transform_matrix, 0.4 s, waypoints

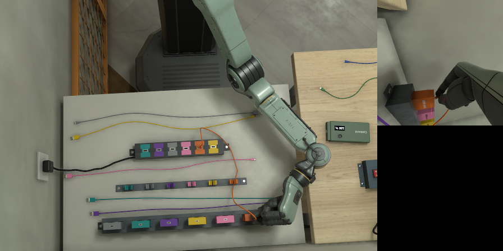R 753 163 961, 24 -85 -47, 89 0 46, 0, tips 9 55 146, 22 66 151, 8 54 76, -14 51 68. Base. Camera 718 -51 2269, -20 1 -98, 5 100 0
matrix: 0.389 0.889 0.240 0.753 0.529 -0.001 -0.849 0.163 -0.755 0.457 -0.471 0.961; gripper: 0.000; thumb: 0.009 0.055 0.146; index: 0.022 0.066 0.151; middle: 0.008 0.054 0.076; ring: -0.014 0.051 0.068
base: 0.000 0.000 0.000

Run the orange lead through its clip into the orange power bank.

matrix: 0.385 0.895 0.228 0.751 0.592 -0.050 -0.804 0.159 -0.708 0.444 -0.549 0.956; gripper: 0.001; thumb: 0.022 0.070 0.140; index: 0.026 0.041 0.142
